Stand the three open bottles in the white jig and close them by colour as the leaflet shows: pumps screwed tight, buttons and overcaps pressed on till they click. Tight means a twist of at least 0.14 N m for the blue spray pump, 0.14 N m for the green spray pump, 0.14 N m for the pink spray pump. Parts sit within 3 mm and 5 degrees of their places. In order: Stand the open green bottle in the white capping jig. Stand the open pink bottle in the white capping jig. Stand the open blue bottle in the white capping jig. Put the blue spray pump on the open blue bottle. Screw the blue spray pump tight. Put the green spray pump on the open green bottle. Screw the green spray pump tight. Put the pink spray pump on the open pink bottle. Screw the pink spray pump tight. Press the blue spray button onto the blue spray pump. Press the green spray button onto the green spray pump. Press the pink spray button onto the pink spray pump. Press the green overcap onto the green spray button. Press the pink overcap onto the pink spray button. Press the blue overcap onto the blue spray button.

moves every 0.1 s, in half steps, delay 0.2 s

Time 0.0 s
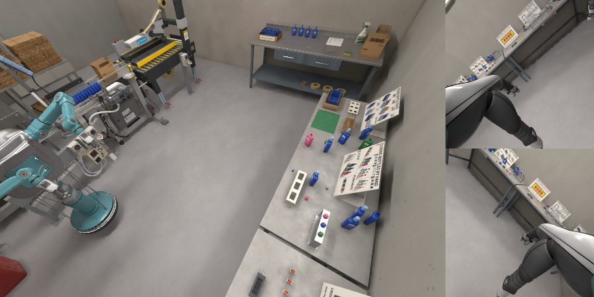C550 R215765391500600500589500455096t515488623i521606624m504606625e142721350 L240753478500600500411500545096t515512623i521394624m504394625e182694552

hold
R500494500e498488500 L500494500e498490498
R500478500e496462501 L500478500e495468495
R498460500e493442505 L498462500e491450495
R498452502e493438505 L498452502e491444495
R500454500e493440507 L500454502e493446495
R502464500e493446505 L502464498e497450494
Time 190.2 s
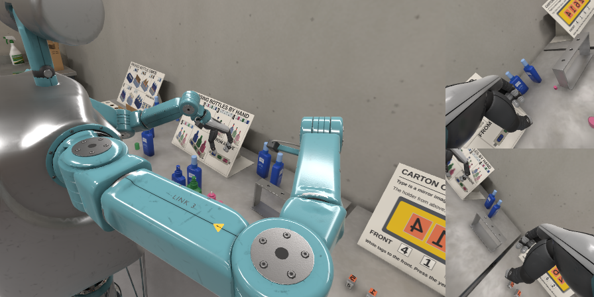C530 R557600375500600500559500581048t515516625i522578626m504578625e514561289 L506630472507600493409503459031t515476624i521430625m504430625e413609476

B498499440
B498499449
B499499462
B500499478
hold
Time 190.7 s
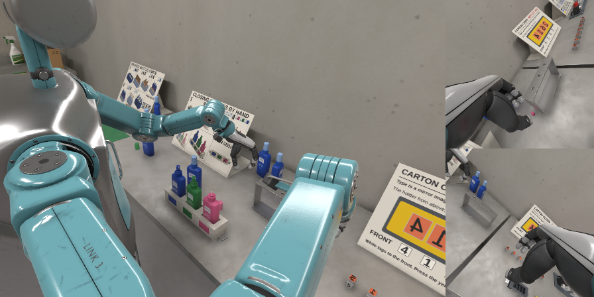C530 R552600339500600501576499565048t515516625i522578626m504578625e491561266 L525630445505600491402503481031t515476624i521430625m504430625e436608472

hold
hold
hold
hold
hold
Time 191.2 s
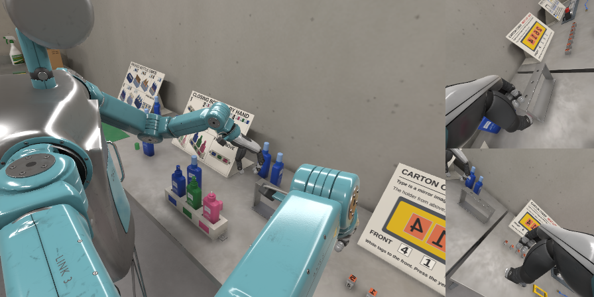C530 R551600334500600500578500562048t515516625i522578626m504578625e487561262 L528630440504600491401503485031t515476624i521430625m504430625e440608470

hold
L507506509500494500500
L514512521498488500500
L526520538496480500500
L535530551496472500500
L542542558496468500500
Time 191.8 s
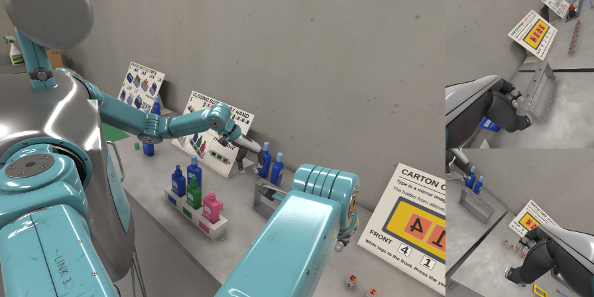C530 R551600333500600500578500562048t515516625i522578626m504578625e487561262 L529631442505599491402503481031t515476624i521430625m504430625e440609470

L542554556494468503500
L530572543496474500500
L519588528498482500500
L510598515
L503594506
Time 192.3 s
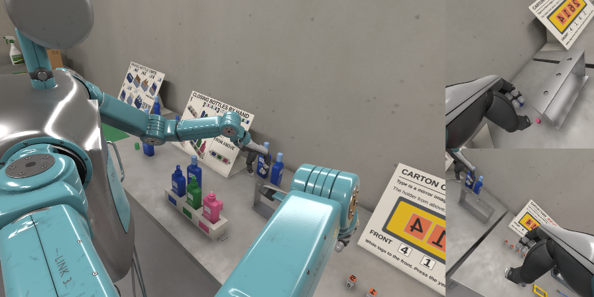C530 R551600333500600500578500562048t515516625i522578626m504578625e487561262 L539643456506599487410500456031t515476624i521430625m504430625e443608466

L498574500
L500548498
L500524498
hold
hold
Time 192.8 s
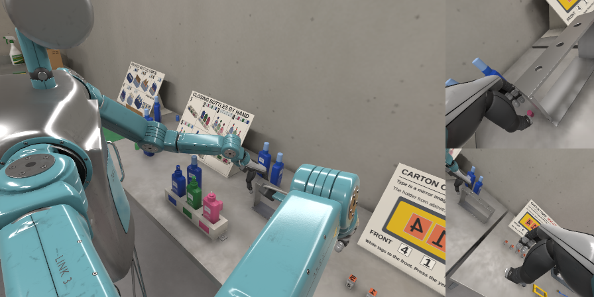C530 R551600333500600500578500562048t515516625i522578626m504578625e487561262 L540664457506599487412499453031t515476624i521430625m504430625e443612461

hold
L504508504t500498500
L509518505500498500500t500494499i500503499m500502499
L508526503t500498500i500502500m500502500
L504528500t500497499i500502500
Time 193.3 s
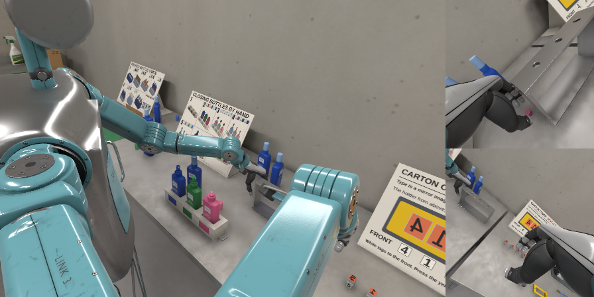C530 R551600333500600500578500562048t515516625i522578626m504578625e487561262 L540665458506599488412500453031t515476624i521430625m504430625e443612460

L502526500t500491498i499505499m500503499
L500522500t499500500i499500500m500501500
Lt500504501i500499501
hold
hold
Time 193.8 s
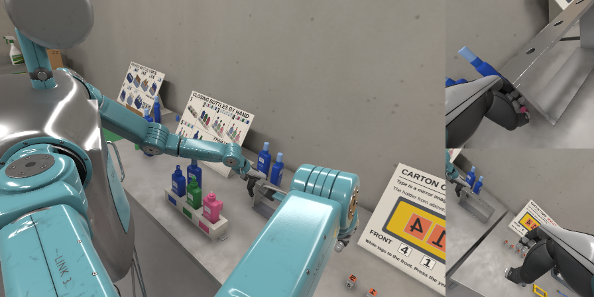C530 R551600333500600500578500562048t515516625i522578626m504578625e487561262 L542672458506599488412500453019t515468623i521434624m504433625e445612457

hold
Lt500495500i500506500m500505500
Lt500495500
Li500507500m500505500
Lt500496500i500507500m500505500
Li500507499m500505500
